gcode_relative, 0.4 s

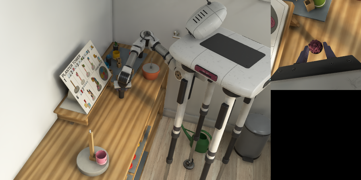R 553 253 855, 41 -29 -86, -58 -82 0, 49. Base. Camera -568 1269 2164, 53 -54 -66, -69 -72 4

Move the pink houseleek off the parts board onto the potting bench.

G91 G1 X-0.3 Y0.2 Z-0.7 A-0.1 B-0.1 C0.0 S59.8
